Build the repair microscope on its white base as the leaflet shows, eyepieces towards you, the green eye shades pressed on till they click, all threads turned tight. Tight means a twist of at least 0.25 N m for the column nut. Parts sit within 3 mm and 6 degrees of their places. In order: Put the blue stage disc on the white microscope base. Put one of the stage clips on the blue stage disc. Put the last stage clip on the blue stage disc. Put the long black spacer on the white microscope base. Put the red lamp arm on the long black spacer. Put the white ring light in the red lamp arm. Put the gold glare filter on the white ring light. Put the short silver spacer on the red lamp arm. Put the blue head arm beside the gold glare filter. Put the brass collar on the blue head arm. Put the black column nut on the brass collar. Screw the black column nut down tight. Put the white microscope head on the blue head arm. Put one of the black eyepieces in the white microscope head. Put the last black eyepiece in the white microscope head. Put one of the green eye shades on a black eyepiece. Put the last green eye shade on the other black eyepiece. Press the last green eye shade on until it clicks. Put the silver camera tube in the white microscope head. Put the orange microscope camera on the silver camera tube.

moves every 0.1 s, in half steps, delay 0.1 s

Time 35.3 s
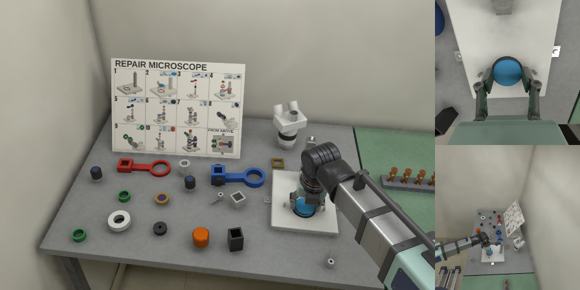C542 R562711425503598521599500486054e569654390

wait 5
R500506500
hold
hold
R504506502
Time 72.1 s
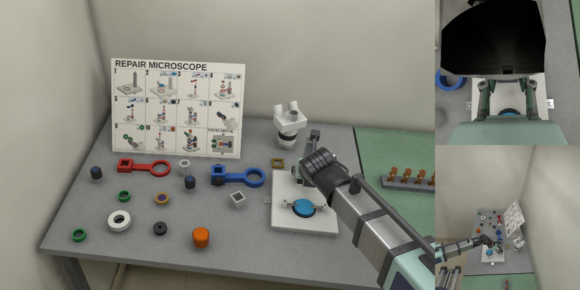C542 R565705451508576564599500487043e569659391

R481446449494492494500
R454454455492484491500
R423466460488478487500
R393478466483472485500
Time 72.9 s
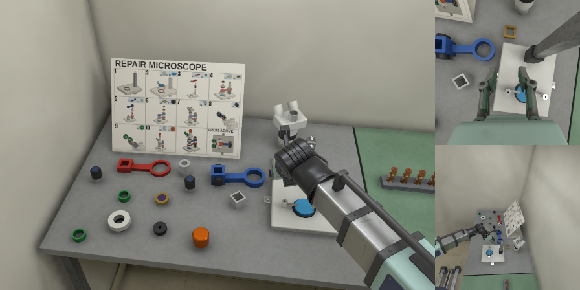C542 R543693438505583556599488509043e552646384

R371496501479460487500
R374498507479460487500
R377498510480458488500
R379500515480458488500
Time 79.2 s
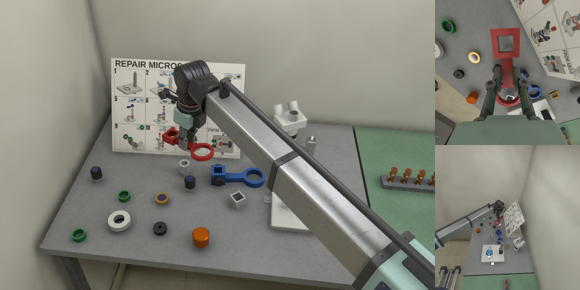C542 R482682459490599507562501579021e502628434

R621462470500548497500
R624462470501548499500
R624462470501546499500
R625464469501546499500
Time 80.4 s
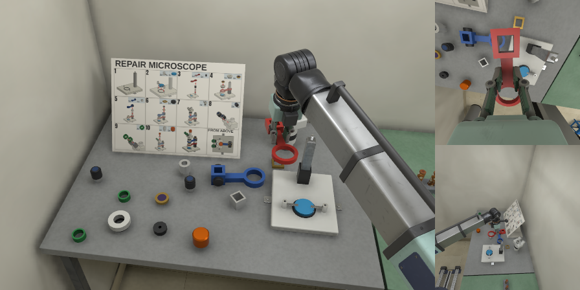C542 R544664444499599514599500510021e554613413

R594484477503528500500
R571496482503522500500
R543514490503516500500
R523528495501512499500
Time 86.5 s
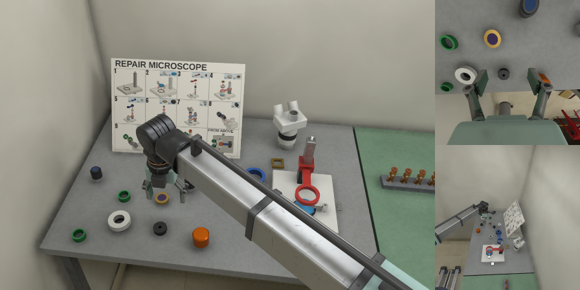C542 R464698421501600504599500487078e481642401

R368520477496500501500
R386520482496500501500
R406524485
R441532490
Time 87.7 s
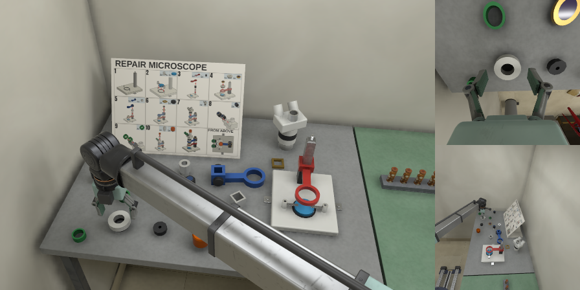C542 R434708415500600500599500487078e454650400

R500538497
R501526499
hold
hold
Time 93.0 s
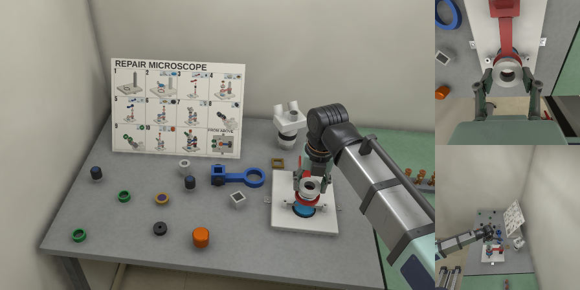C542 R561691425500600504599501487057e569636399

R501512501
R500512500
R500512500
R500512500
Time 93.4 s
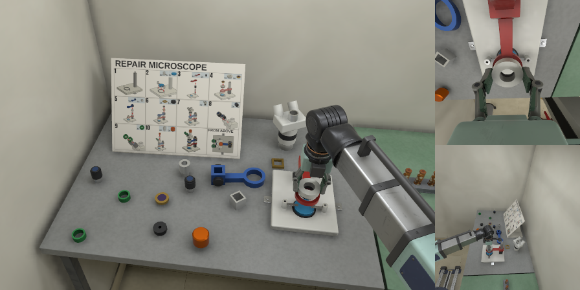C542 R562693425500600504599500487057e569637399

R500512500
R500514500
R499500501
hold
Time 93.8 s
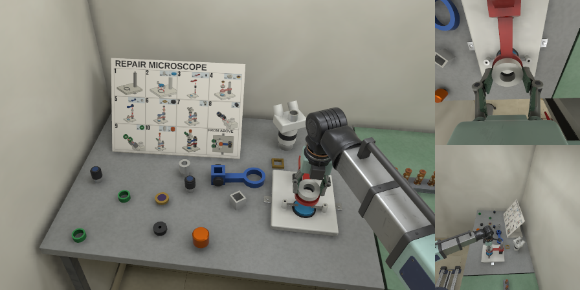C542 R562694425500600505599500487057e569638399

hold
R500498503
hold
hold
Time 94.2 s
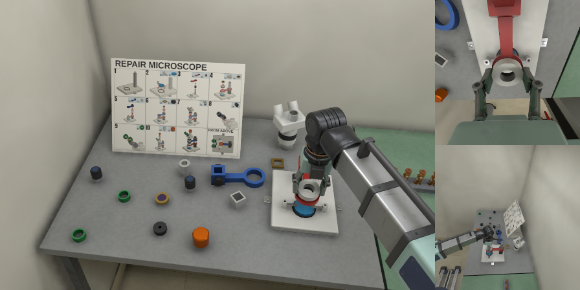C542 R561693425501600504599500487057e569638399

hold
R500502503
R500504503
R500506503
R500508503
R500508503
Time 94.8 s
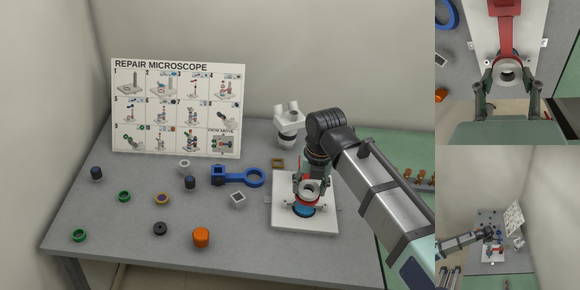C542 R561694425500600504599500487057e569639399

hold
R500506503
hold
hold
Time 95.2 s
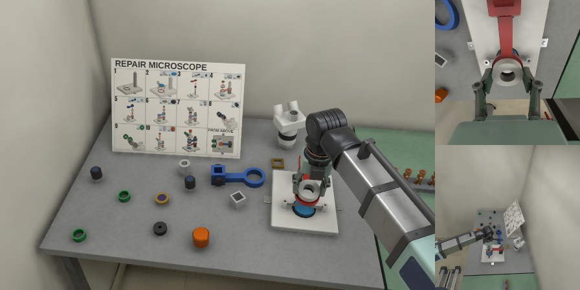C542 R561694425500600505599500487057e569639399

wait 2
R497506503
hold
R498506504
R498506507
R501506507
hold
R501506504
R503506506
hold
R504506504
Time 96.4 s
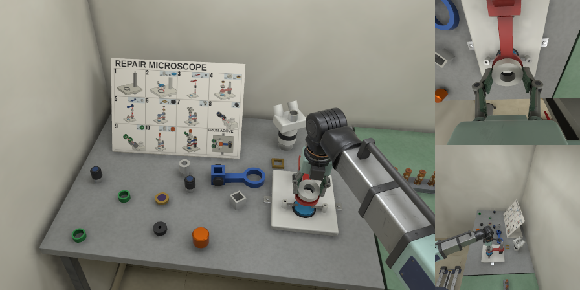C542 R562694425500600504599500487057e569639399

R503506503
R501506501
hold
R500506500
R499506501
R500504503
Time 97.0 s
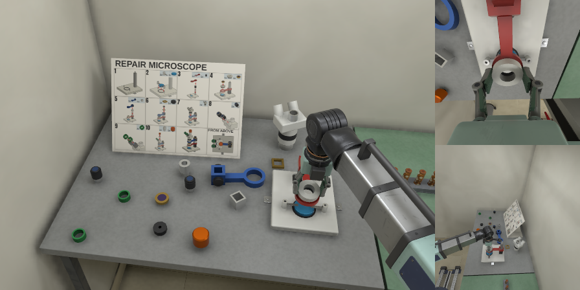C542 R562694425500600505599501487057e570639399

hold
R500506503
hold
R500508500500502500500
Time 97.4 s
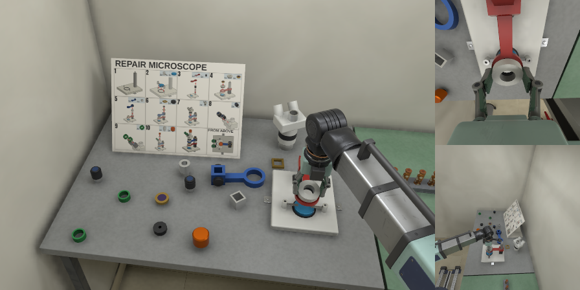C542 R562694425500600504599500487057e569639399

R500508503
hold
R500508500503500500500
R500506500
hold
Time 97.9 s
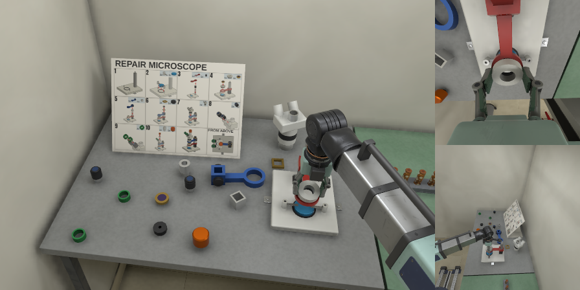C542 R562695425500600505599500487057e569639399

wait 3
R501506501
R500506500
R499506499
R497506500
R497506503
hold
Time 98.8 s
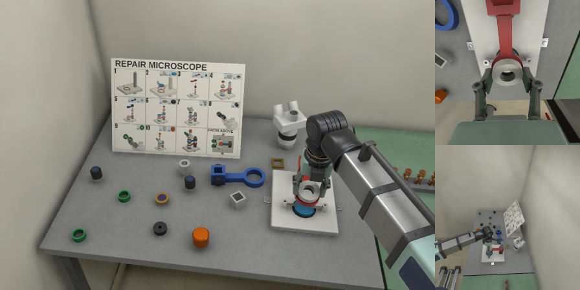C542 R562695425500600506599501487057e569639398

R500506503
hold
R503506503
hold
hold
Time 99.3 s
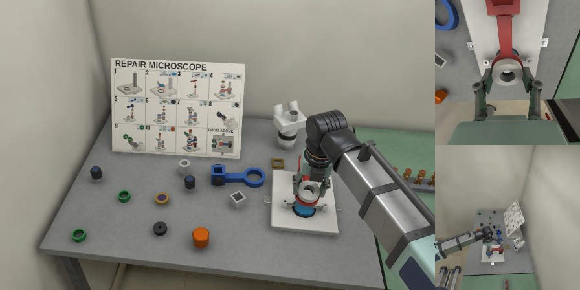C542 R562695425500600506599501487057e569639398

hold
R503506500
hold
R501506499
hold
R499506499
R497506497
hold
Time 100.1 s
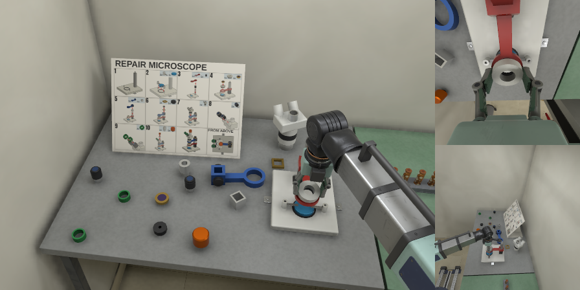C542 R562695425500600506599501487057e570639398

R496504498
R500504500
hold
R500506500
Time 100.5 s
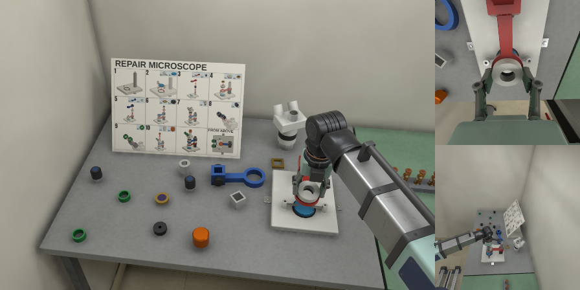C542 R561695425500600506599500487057e569639398

R500506500
R500508500500498500500
hold
R500508500
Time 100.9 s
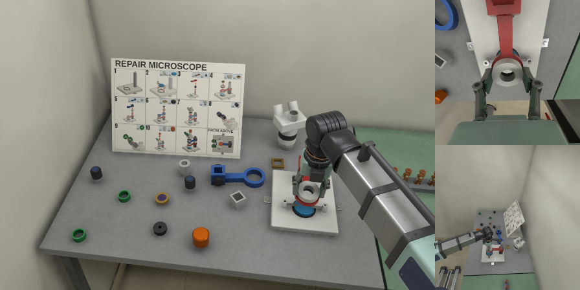C542 R561695425500600506599501487057e569640398

hold
hold
hold
R500504500
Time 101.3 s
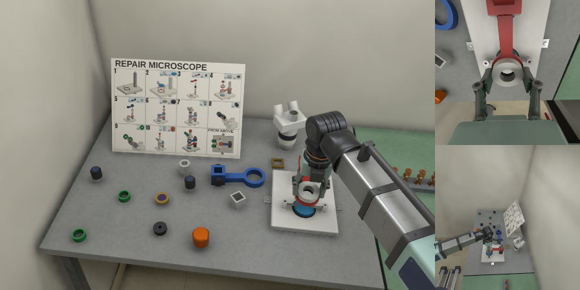C542 R561695425500600505599501487056e569640398

hold
R500506500
R500500500
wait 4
R500502500500500500512
hold
hold
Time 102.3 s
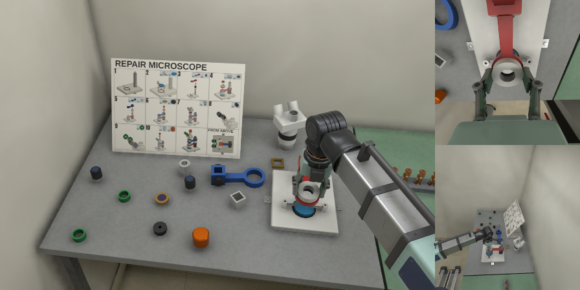C542 R561695425500600505599501488056e569640398

hold
hold
hold
R500476500
R499456499
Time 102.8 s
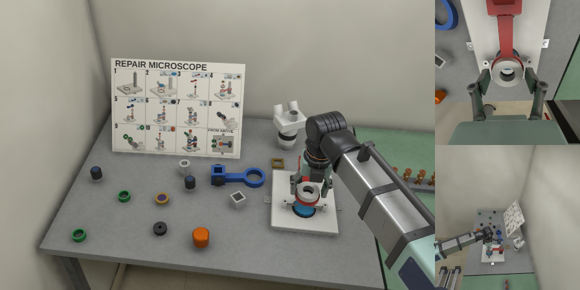C542 R561696425500600505599501488069e569639398

R487448498
R469458499
R436478506
R404494512497500500500
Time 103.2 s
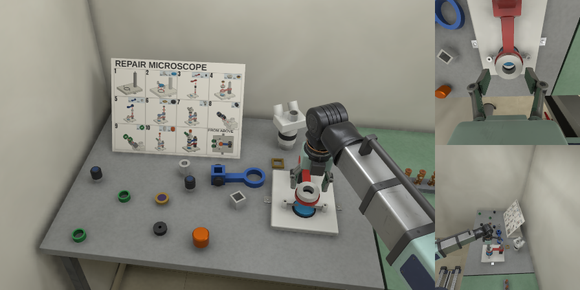C542 R560689425500600506599501488069e568634398

R378508514
R364514516
R360518515
R358518516499500501500
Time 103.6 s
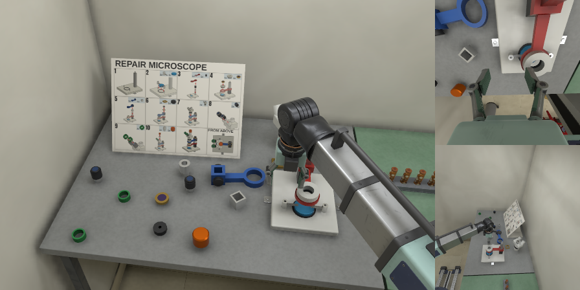C542 R539689427501600504599500487069e547634403

R358520516
R360520518496500501500
R360522518
R360524518
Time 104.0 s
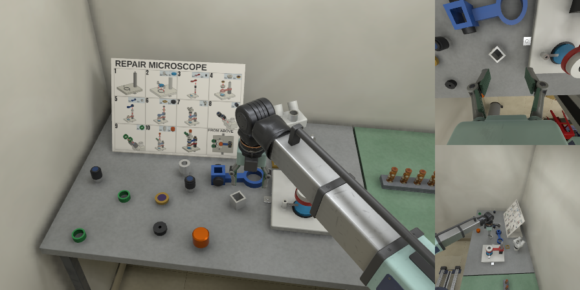C542 R516692430500600503599500488069e526637408

R358524516
R358524516499502501500
R360524518
R361526516
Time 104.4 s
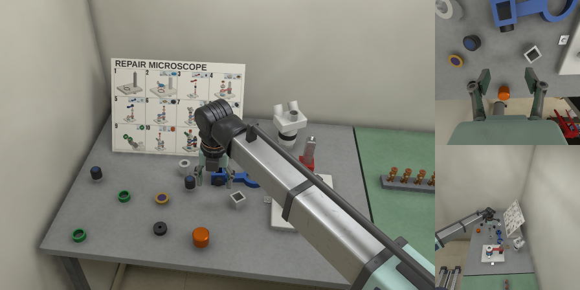C542 R493696433500600502599500487069e505640412

R364528516497500500500
R371528515
R388528513
R411530511499500501500
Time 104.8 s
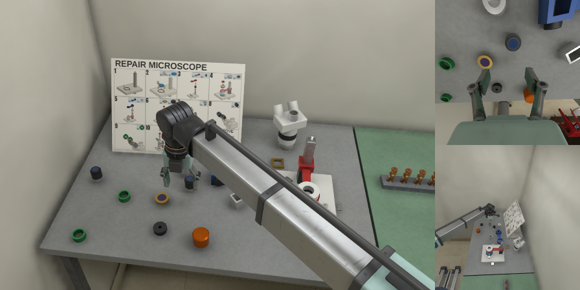C542 R471701435501600501599499487069e485644417

R442536506
R470542504
R490534501
hold
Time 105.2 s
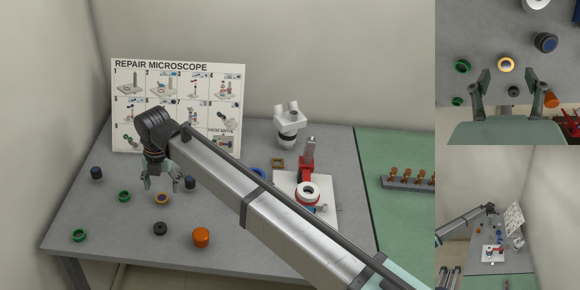C542 R461706436501600500599500487069e478648418

hold
hold
R499516499500500500490
R497530497
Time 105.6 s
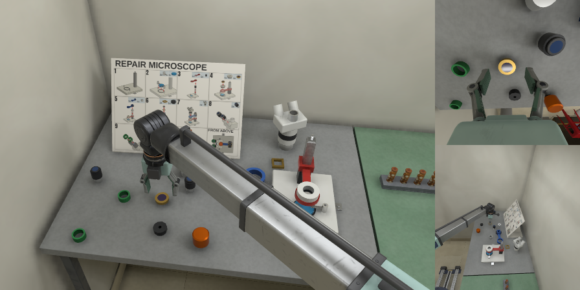C542 R461708436500600500599500487069e478650418

R497540497
R499538499
hold
R500512500
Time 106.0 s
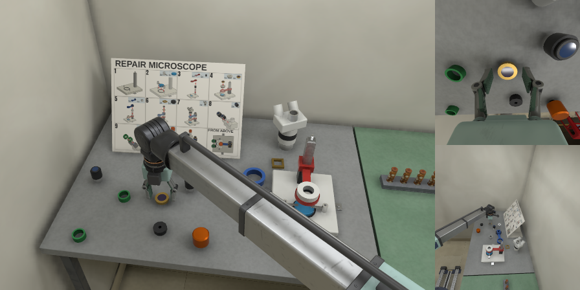C542 R461714436500600500599500487059e478655418

hold
hold
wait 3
R500500500500500500460
R500500500500500500460
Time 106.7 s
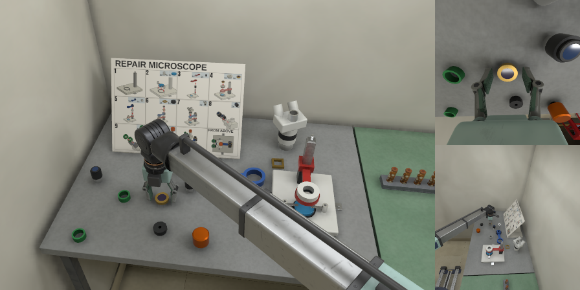C542 R461715436500600500599500487059e478656418

R500500500500500500460
R500500500500500500460
R500500500500500500490
R500500500500500500490
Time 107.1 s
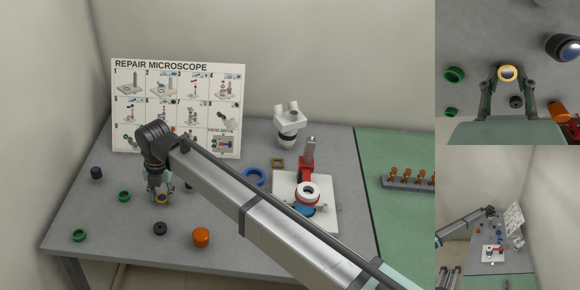C542 R461715436500600500599500487038e478656418

R500500500500500500490
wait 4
R500476500
R503454500
R517440498
R537442495
R570452492
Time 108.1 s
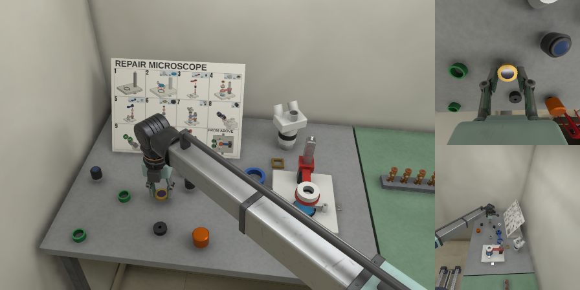C542 R461709436500600500599500487038e478651418

R601454487501500501500
R626458485
R636460484503500500500
R639462484
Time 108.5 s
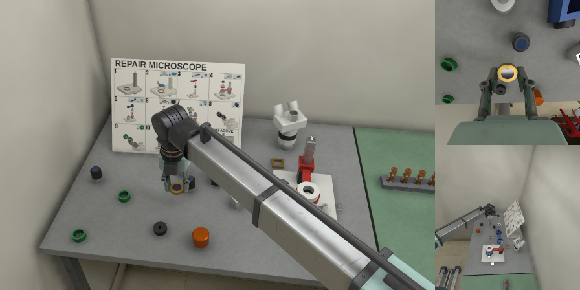C542 R475701434500600501599501487038e492645415

R640464485
R642466484501500499500
R642466484
R642466484501500499500
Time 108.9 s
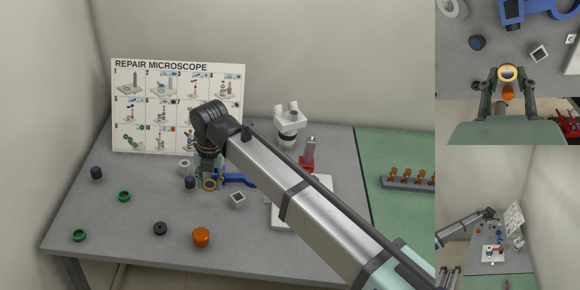C542 R498695432500600502599501487038e513639411

R642466484503500497500
R642468484
R640470482
R642470484501500499500
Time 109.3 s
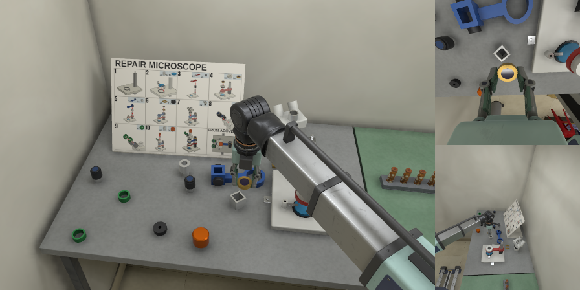C542 R522690429500600503599500487038e534635406

R642472484
R636474484503500500500
R626478485
R606486487
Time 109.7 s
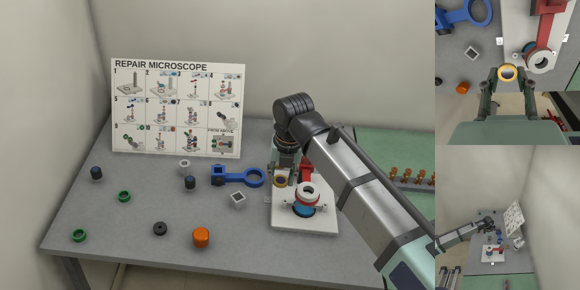C542 R548684426500600504599501487038e560630400

R584498492
R552518497
R527532499
R508530500
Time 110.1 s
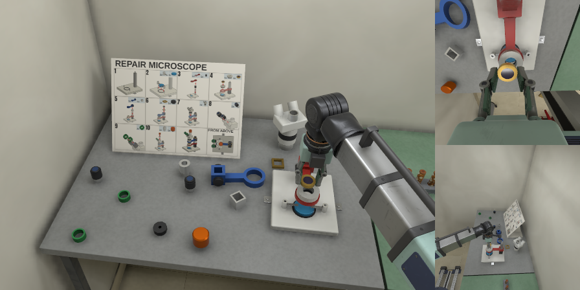C542 R561685425500600504599501487038e569631399

R503516500501500499500
R500504500
hold
hold
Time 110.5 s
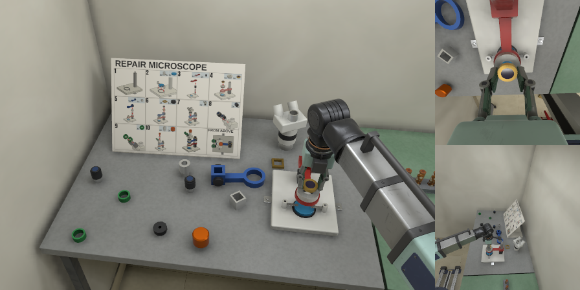C542 R562687425501600505599500487038e569633398

R500502500
R500506503
R500510503
R500512503
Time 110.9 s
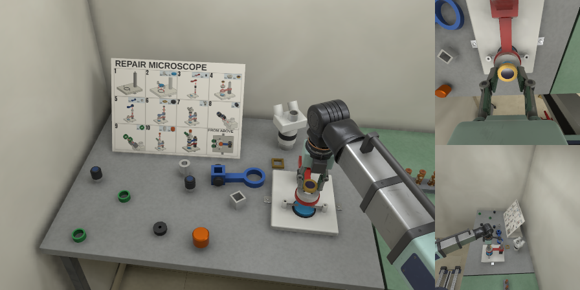C542 R561688425501600505599500487038e569633398

R499514501
R500514503
R500514503
R501512501
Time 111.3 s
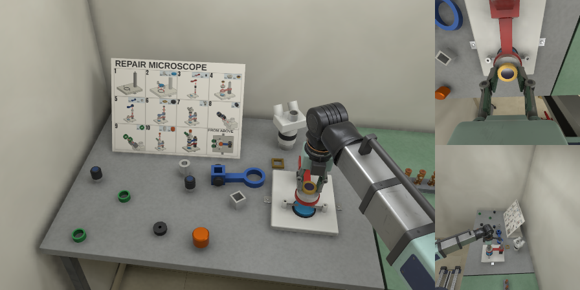C542 R561690425501600505599500487038e569635399

R500510500
hold
hold
R500500500
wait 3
R500500500500500500511
